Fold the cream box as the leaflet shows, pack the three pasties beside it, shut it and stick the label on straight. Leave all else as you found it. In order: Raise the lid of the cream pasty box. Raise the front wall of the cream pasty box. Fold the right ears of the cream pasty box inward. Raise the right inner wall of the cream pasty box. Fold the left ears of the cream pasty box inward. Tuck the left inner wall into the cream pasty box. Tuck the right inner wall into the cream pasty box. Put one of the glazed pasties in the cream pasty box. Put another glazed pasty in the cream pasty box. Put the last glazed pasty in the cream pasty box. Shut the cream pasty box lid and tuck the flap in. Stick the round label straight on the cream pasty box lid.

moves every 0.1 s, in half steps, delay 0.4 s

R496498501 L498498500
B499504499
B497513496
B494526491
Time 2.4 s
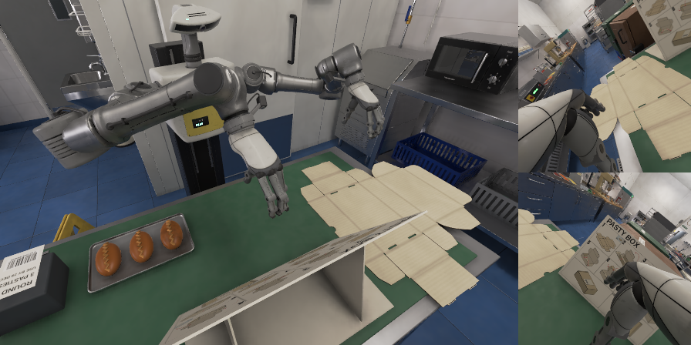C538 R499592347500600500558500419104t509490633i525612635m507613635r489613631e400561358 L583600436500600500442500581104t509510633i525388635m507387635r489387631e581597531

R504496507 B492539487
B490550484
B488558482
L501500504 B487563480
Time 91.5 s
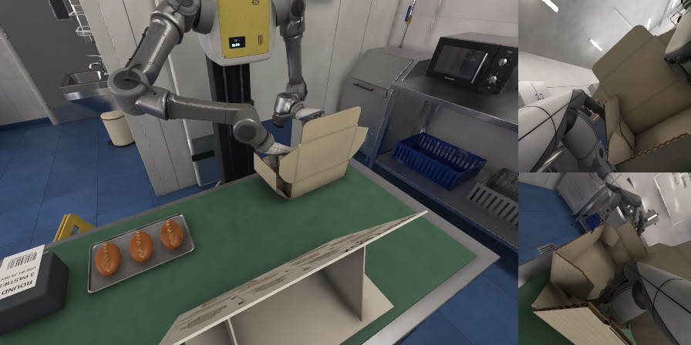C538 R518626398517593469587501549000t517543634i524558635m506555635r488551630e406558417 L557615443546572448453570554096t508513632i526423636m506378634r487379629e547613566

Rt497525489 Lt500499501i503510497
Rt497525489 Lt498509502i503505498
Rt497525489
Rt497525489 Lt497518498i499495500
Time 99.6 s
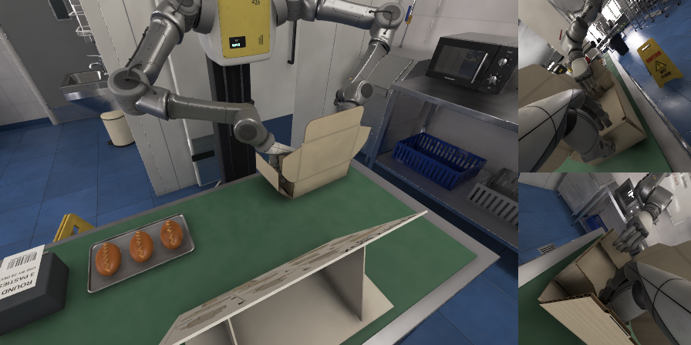C538 R518626398516594469587501550000t517542634i525557635m506556635r489554630e406558417 L562623436498597477579516559024t515471634i526432634m506428636r488428632e623531524

Rt494524490 L503508497506500492500t500501501i502505500m501504498
Rt494524490 L505514497508500490500i502504500m500506498
Rt494523490 L504520499506500490500i501503500m500506499
Rt493523490 L500520500505500495500m499506501
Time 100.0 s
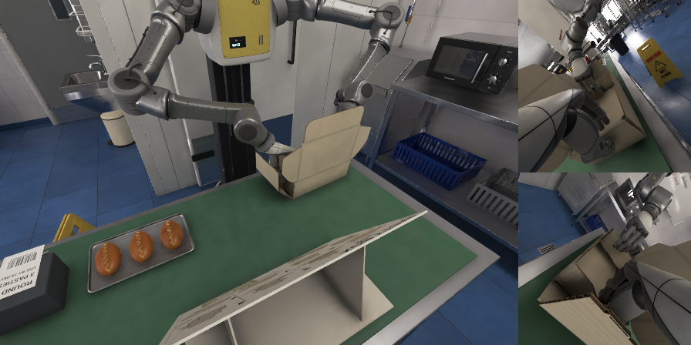C538 R519626398516594469587501550000t517543634i525557635m506556635r489554630e406558417 L563623436498597477579516559028t515470634i523424636m507428636r488428632e623531524

Rt493523490 L500514502m498504502
Rt493523490 Lm498502502
Rt493523490 L501502504500498498500m498499501
Rt493523490 Lm499498499
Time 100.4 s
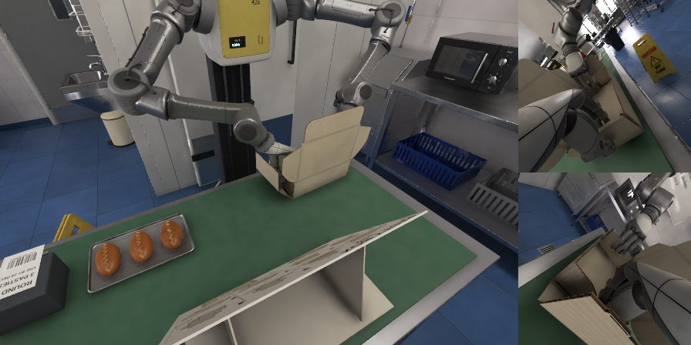C538 R518626398517594469587501550000t517543634i525557635m506556635r489554630e407558417 L563626435503598481580509560025t515471634i525429636m507431634r488428632e621528519

Rt493523490 L500500502m501497498
Rt493523490 Lm503496498
Rt493523490 L499500502m504499497r501501499
Rt493523490 L496508501501500498500i499501499m503502498r501502498
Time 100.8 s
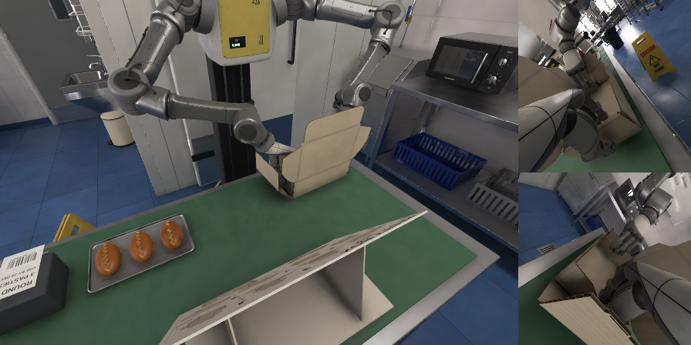C538 R518626398516594469587501550000t517543634i525557635m506556635r489554630e406558417 L563628435504598482580508560026t515471635i525430636m505429637r488428632e621529518

Rt493523490 L496514499m500503500r501503498
Rt493523490 L496512499501500498500i499502499m498502502r500504499
Rt493523490 Lr499503500
Rt493523490r500495497 Li501501500m497502502r498502501
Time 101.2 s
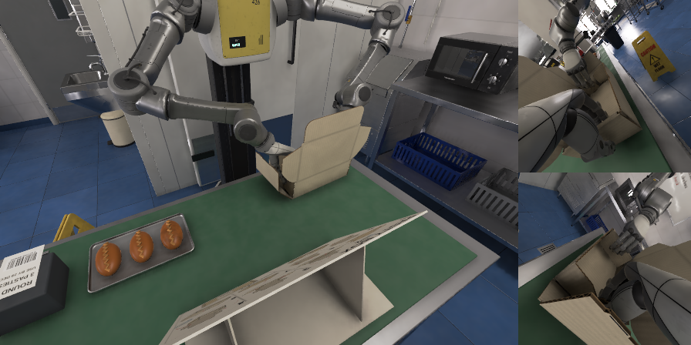C538 R518626398516594469587501550000t517543634i525557635m506556635r489554630e406558417 L563628435504598482579508560027t515471635i525429636m508426634r489428631e621530519

Rt493523490 L500500502i502500501m497503501r498500502
R500498502t493523490 Lt501497500i501500501m500501500r500498501
Rt493523490 L502500501t501494500i500503501
Rt493523490 L503498503t501494500i499506500m502500499
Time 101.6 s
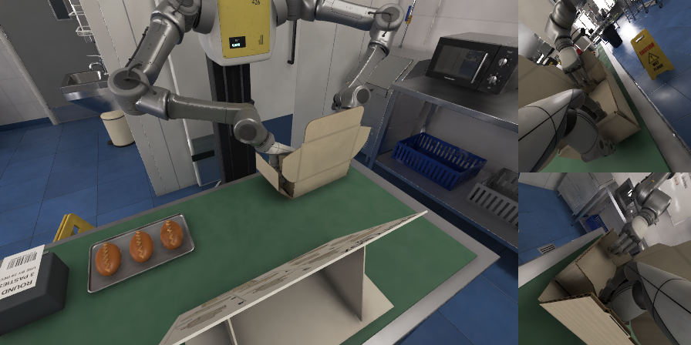C538 R518626398516594469587501550000t517543634i525557635m506556635r489554630e406558417 L563630435506598483580506560026t515471635i524430635m507428636r489430630e620531517

Rt493523490 L503498505t500499500i499502500m501502499r501501499
Rt493523490 L503498505t501483495i498511496m500508497r500503499
Rt493523490 L503500505t504468486i497520492m499513495r500505499
Rt493523490 L503498505t505459479i497525489m499515494r500506498
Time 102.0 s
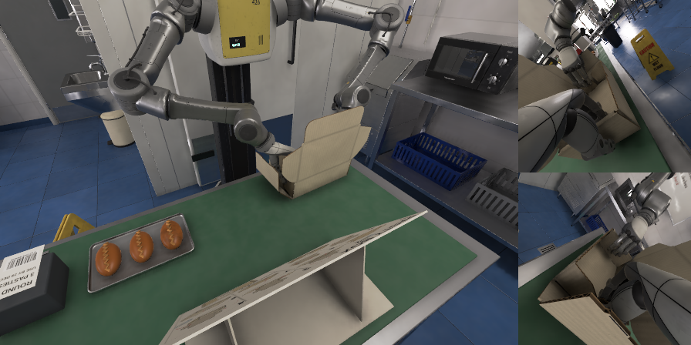C538 R519626398516594469587501550000t517543634i525557635m506556635r489554629e407558417 L563630435506598483580506560023t515468635i525430636m506428636r488428632e620531517

Rt493523490 Lt505460480r500506498
Rt493523490 Lt505461481i497525490m500515495
Rt493523490 Lt504464482i497521491m500512496
Rt493523490r500497498 L498498500t502470484r500505499
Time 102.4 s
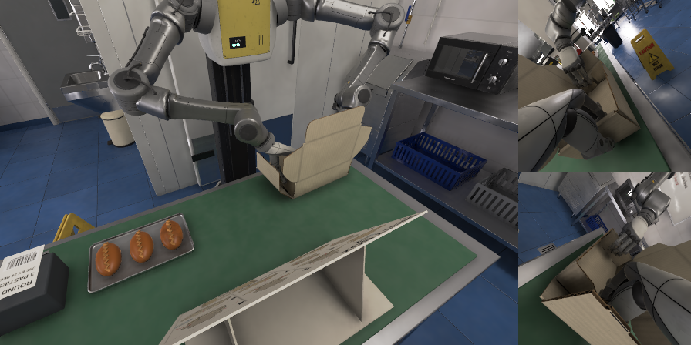C538 R519626398516594469587501550000t517542634i525556635m506556635r489555630e407558417 L564630435506598483580506560018t516465634i524432636m506430635r488429631e620531518

Rt493523490 Lt502470484
Rt493523490 Lt502469484
Rt493523490 Lt502469484r500505499
Rt493523490 Lt501469484
Rt493523490 Lt501469484
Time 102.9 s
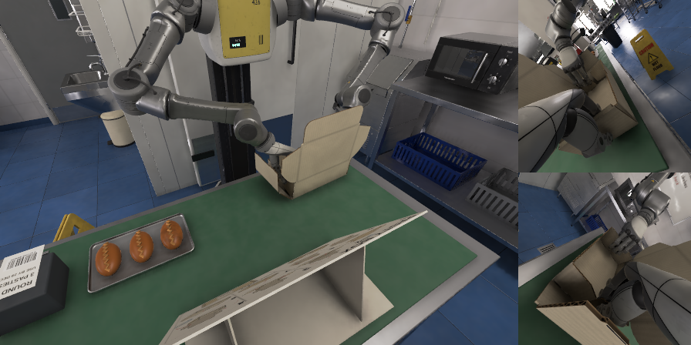C538 R519626398516594469587501549000t517542634i525557635m506556635r489553629e406558417 L564630436506598483580506560004t517457632i522439634m507436634r488433630e621530518

Rt492523490 Lt501469484r500506498
Rt492523490 Lt501469484
Rt492523490 Lt500469484
Rt492523490r500498499 Lt500472486i500516493m499508496
Rt492523490 L498502500t498477490i501513495m499506498r501505499
Rt492523490 L500504502t497481492i500511496m500505498r501504499
Rt492523490 L499506502t496483493i499508497m500504498
Rt492523490 L499508502t496485494i499506498
Rt492523490 L499510502t495486495m500503499
Rt492523490 L500512502t495487495i499505498
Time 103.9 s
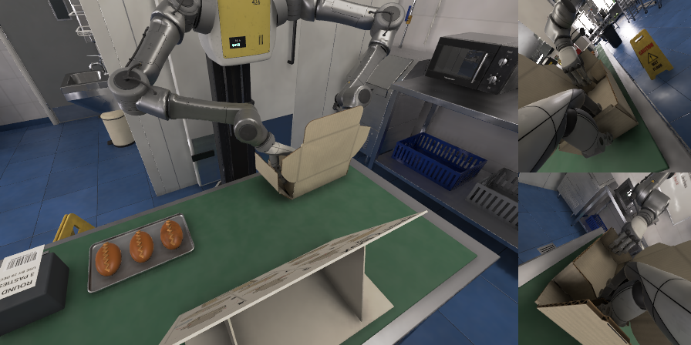C538 R519626398516594469587501549000t517542634i525557635m506556635r489554629e406558417 L564630436506598483580506560004t517458632i525439634m506436634r489434631e621530518

Rt492523490 L500512502t495488495
Rt492523490 Lt495488496i499504499
Rt492523490 Lt494489496m499502500
Rt492523490 Lt494489496
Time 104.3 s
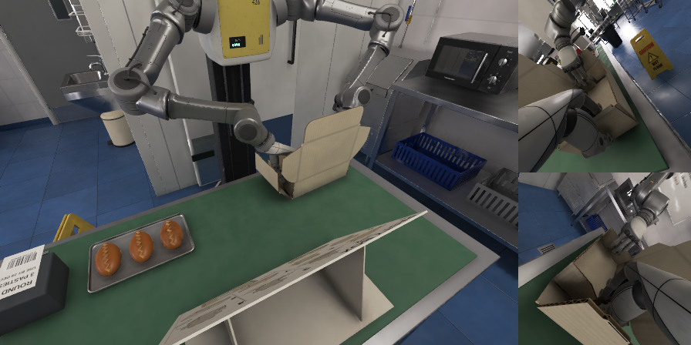C538 R519626398516594469587501549000t517542634i525557635m506556635r489554629e407558417 L564631435506598482580506560005t517459632i525439634m506436634r489434631e620531518

Rt492523490 Lt494488496i500505499m500503500
Rt492523490 L499508504t494488496m500503499
Rt492523490 Lt494488496m500504499
Rt492523490 Lt494487496
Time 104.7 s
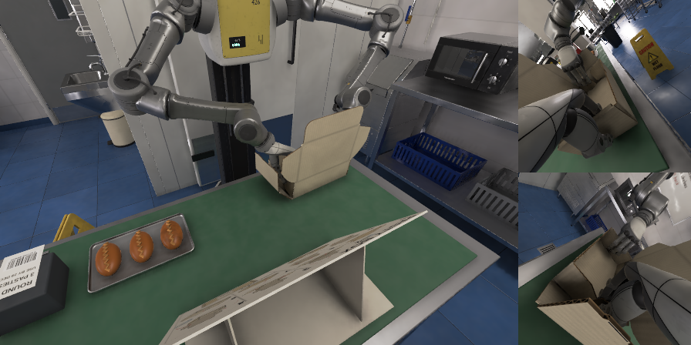C538 R519626398516594469587501549000t517542634i525557635m506556635r489554629e407558417 L564631435506598482580506560006t517459632i524439634m506436634r489434630e620532518

Rt492523490 Lt493489497i499504499m500503499
Rt492523490 L499510504t494491497i499503499m500502499r500503499
Rt492523490 L499514504t494493497i499502499
Rt492523490 L501514504t495494498i500501499m500501500r500502499
Rt492523490 L501512504t495495498
Rt492523490 Lt495495499i500501500
Rt492523490 Lt496496499r499501500
Rt492523490 Lt496496499
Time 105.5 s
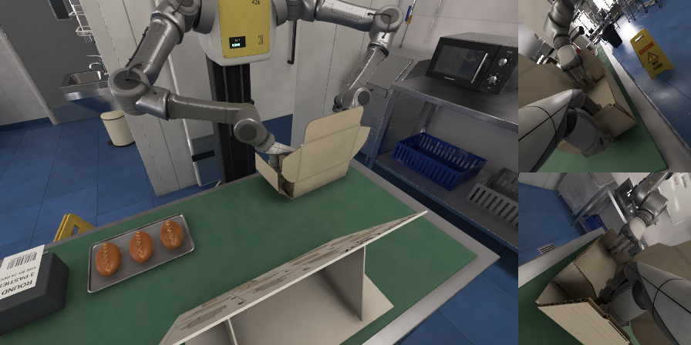C538 R519626398516594469587501549000t517542634i525557635m506556635r489554629e407558417 L564632435506598482580506560006t517460633i525439635m506436635r489434630e620532518

Rt492523490 Lt496496499r500501500
Rt492523490 Lt496496499
Rt492523490 Lt496496499
Rt494517494i498490496m500498499r500498499 Lt496491497i499505499m500503499r500503499
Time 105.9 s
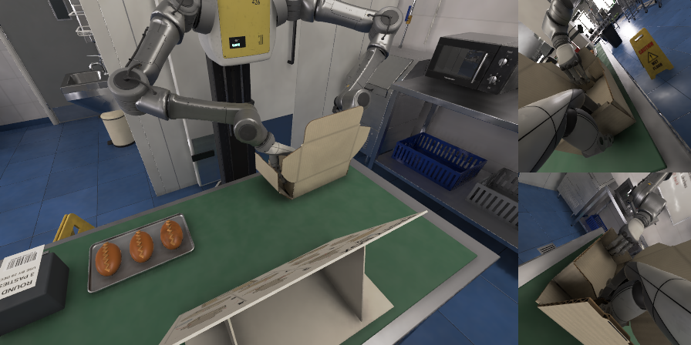C538 R518626398516594469587501549000t517542634i525557635m506556635r489554629e407558417 L564633435506598482580506560007t517460633i525438635m506436635r489434630e620533518

R499498502t498505499i499497499m500499500r500499500 Lt498478491i498512495m500507497r500504499
Rt500499500i500501500m500501500r500501500 Lt501465482i497519491m500511495r500506498
Lt501465482i497519491m499512495r500507498
Ri500501500m500501500r500501500 Lt500465482
Rt500500499i500501500m500501500r500501500 Lt500465482
Rt500497500i500503500m500504500r500504500 Lt500465481m500511495
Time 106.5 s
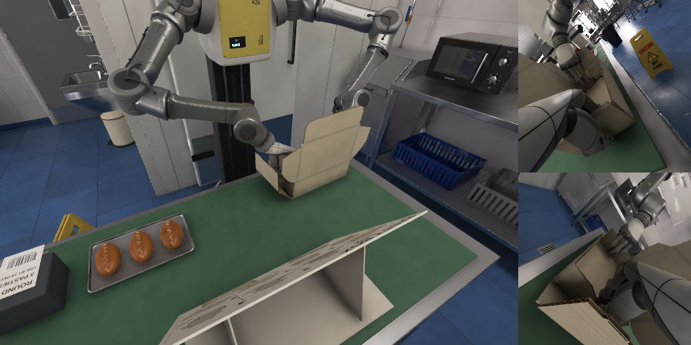C538 R518626398516594469587501549000t517541634i525557636m506556635r489554629e406558417 L564633435506598482580506560005t517459633i525439635m506436635r489434630e620533518

Rt499493500i500508500m500509500r500509501 Lt500465481
Rt498490500i500511500m500512500r500511502 Lt500465481
Rt499492500r500511502 Lt500466482r500507497
Rm500505500 Lt500466482
Rt500499500r500504500 Lt500466482
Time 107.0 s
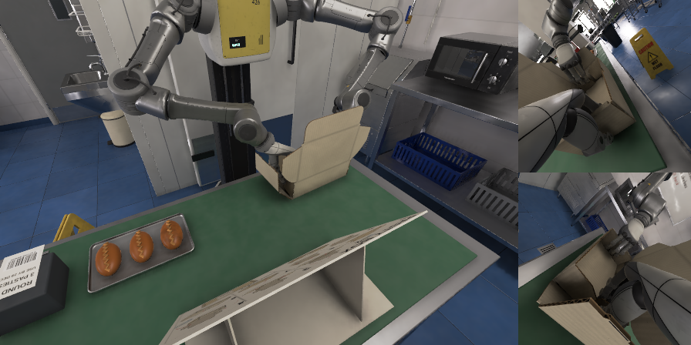C538 R518626398516594469587501550004t517539634i525560636m506558635r489556629e406558417 L565633435506598482580506560003t517458633i528440634m506437635r489434630e620533518

Lt500465482
R500496502t500501500 Lt500466482r500506498
Lt499466482
R499494502 Lt499466482
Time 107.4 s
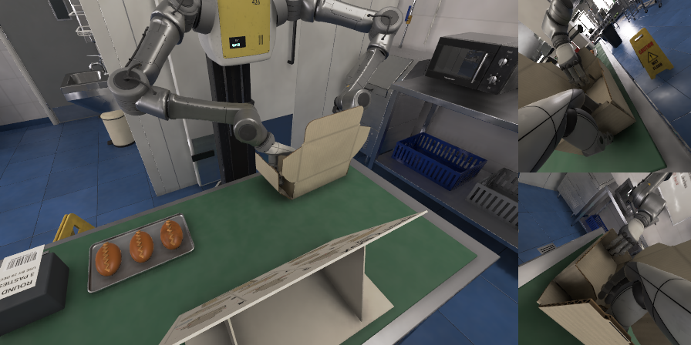C538 R518626398516594469587501550024t515530634i525570636m506570635r489569631e406558417 L565633435506598482580506560003t517458633i528440634m506437635r489435630e620533518

R497488503 Lt499466482
R492462508505502497500 Lt499466482
R485434512511504495500 Lt499466482
R479418514515506494500 Lt499466482
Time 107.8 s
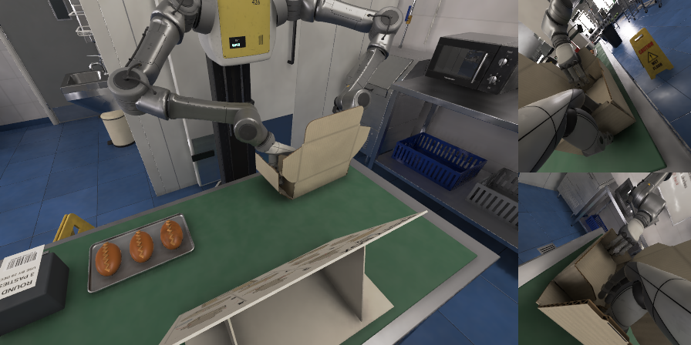C538 R519626398516594469587501550025t515530634i525570636m507571635r489571631e406558417 L565633435506598482580506560003t517458633i528440634m506437635r489434630e620533518

R476416512517506494500 Lt499466482
R467414508521508495500 Lt499466482
R453418502525510494500 Lt499466482
R433436490526506487500 Lt499466482
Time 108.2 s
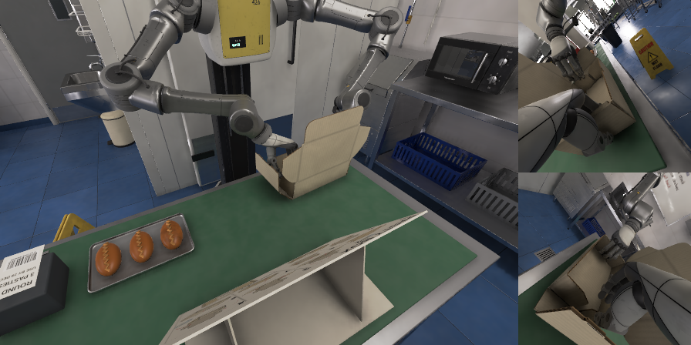C538 R516617400518595473588497548024t515530634i525570636m507571635r489571631e403554417 L565633435506598482580506560003t517458633i528440634m506437635r489434630e620533518

R415462476522502482500 Lt499466482
R407490466518498475500 Lt499466482
R408514462515496471500 Lt498466482i494519491
R428542469514494467500 Lt498466482
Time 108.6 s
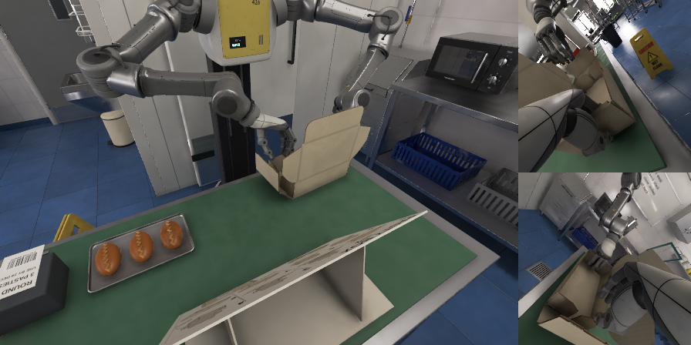C538 R509601401522597486590486541024t515530634i525570636m506571635r489571631e394544416 L565633435506598482580506560003t517458633i528440634m506437635r489434630e620533518

R453566479514494467500 Lt498466482
R477582491515494469500 Lt498465482i491517492
R493586498511494472500 Lt499465481r500506498
R505580503507496480500e542580520 Lt499465481i491518491
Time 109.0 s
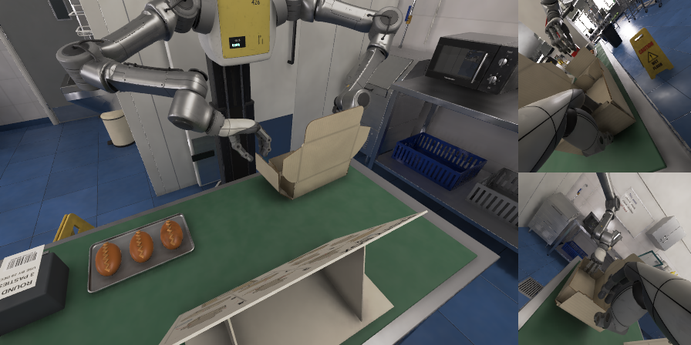C538 R492600395539592497585465540024t515531634i525570636m506571635r489571631e378541423 L565633435506598482580506560003t517458633i530441634m506437635r489435630e620533518

R508568506505498488500 Lt498465482i493519491
R506540507 Lt498466482
Lt498466482i497520490
R500498502 Lt498466482
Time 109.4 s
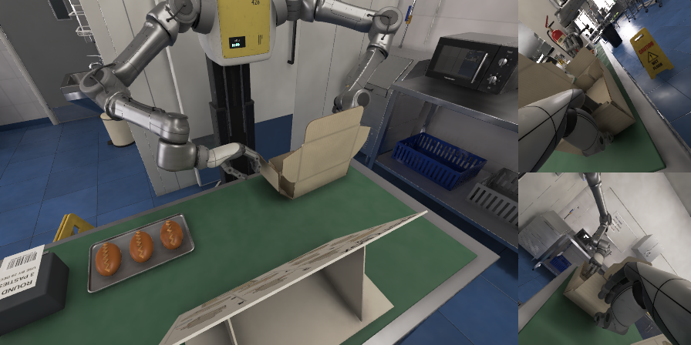C538 R488615393558581507573445540024t515531634i525570636m506571635r489571631e379561431 L564633436506598483580506560003t517458633i528440634m506437635r489435630e620533518

R500498502500500500500 Lt498466482
Lt498466482
Lt497466482r500506498
Lt497466482
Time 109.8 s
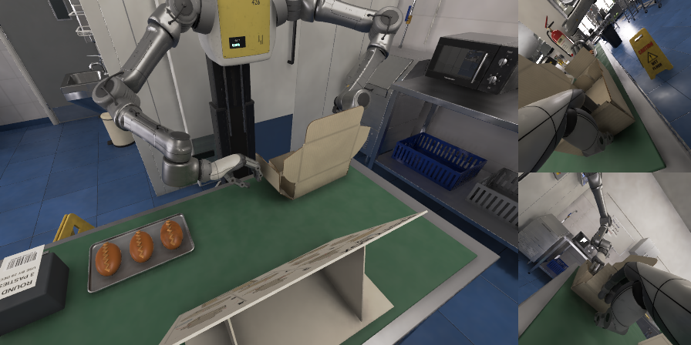C538 R489623394560579509571442539024t515531634i525570636m506571635r489571631e384568433 L564633436506598483580506560004t517458633i523440634m506437635r489435630e620533518

Lt497466482
R515496502500498500500 Lt497466482
R536494505498494500500 Lt496466482
R552488511498494500500 Lt496466482
R552482520499496502500 Lt496466482
R546476525497500505500e514486482 Lt495466482
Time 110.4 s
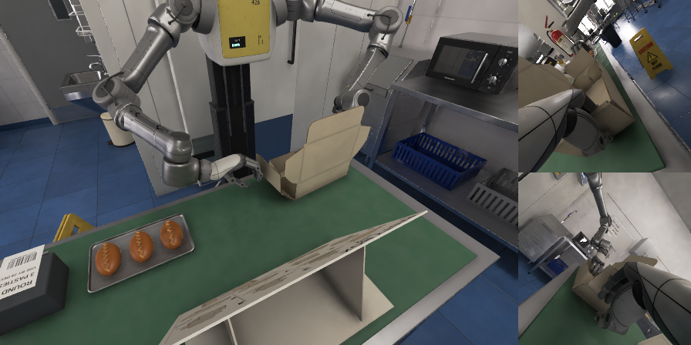C538 R489623394560579509571441539024t515531634i525570636m506571635r489571631e384568433 L564633436506598483580506560004t517458633i522439634m506437635r489435630e620533518

R540478529496502509500 Lt495466482
R534482526495502512500i500501500 Lt495466482
R530486521495502512500 Lt495466482
R528488520493502514500i500502500 Lt494466482
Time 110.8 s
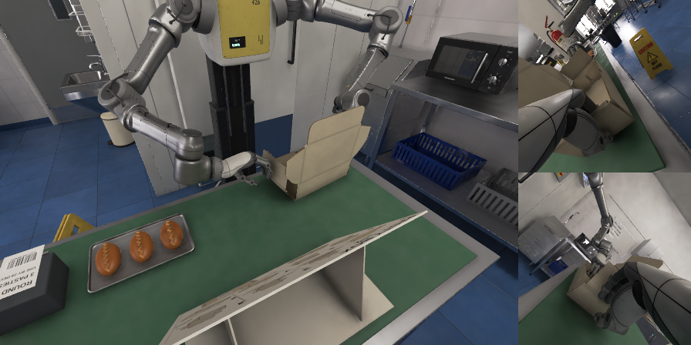C538 R498621395560580511570442542024t515531634i525570636m506570635r489571631e389569431 L564633436506598483580506560004t517458633i522439634m506437635r489436630e620533518

R525492518492504517500 Lt494466482r500506498
R523494519492504517500 Lt494466482
R526498520492504518500i501507502e521460470 Lt494466482
R526502522491504521500i502511503e528456466 Lt493466482
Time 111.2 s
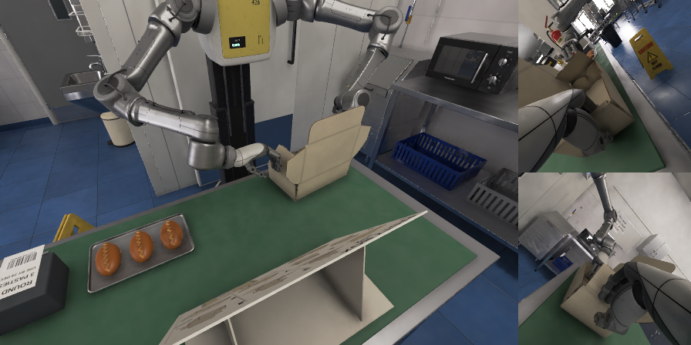C538 R505618400554584507575449542024t515531634i525569635m506570635r489571631e390564427 L564633436506598483580506560004t517458633i522439634m506438635r489436630e620533518

R528508522488504526500i502515504m500504501 Lt494465481
R524510521491502521500i502520505m500506502 Lt494465481i500519491
Ri503524507m500508504 Lt494465481
R509512512i503528508m500509505 Lt494464481i497516493m500509496
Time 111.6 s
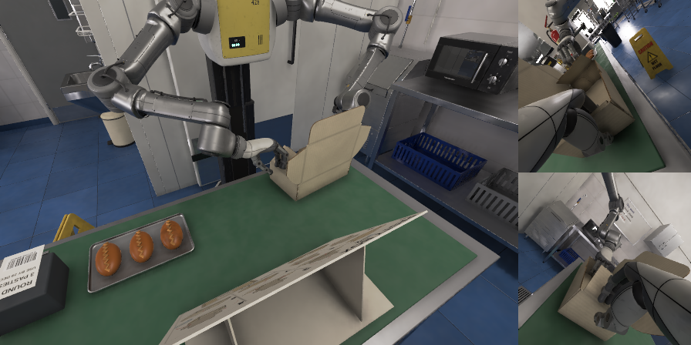C538 R509616402543590502581460543018t515531634i524561632m506568634r489571631e392556422 L565633436506598483580506560004t517459633i522440634m506438635r489436630e620533518

Ri504531508m501508504 Lt494464481i493510496m500508496
Ri504534508 Lt494463481i494511495
Ri504536507m500502500 Lt494464481i497515493
Ri505539506m500497498 Lt494464481
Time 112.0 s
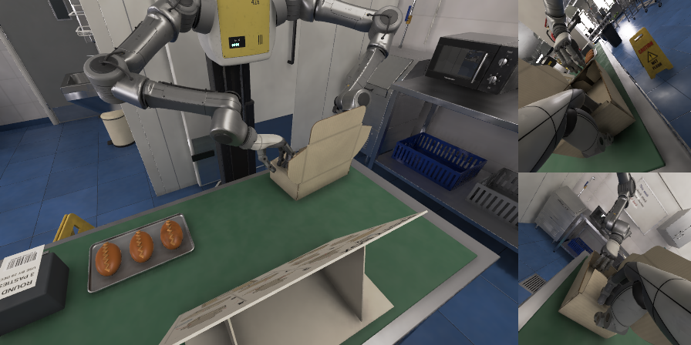C538 R512616404531595495586474543016t515531634i523557630m506568634r489571631e396549417 L565633436506598483580506560003t517460633i530442634m506439634r489437630e620533518

Ri505540506m500496498 Lt494464482
R508510506501500498500i503524501 Lt494464482
R500496498504498491500i498486499m500498500 Lt494465482
R494490493506494484500t500506499i497498500m499498500r499512501 Lt494465482m499510495
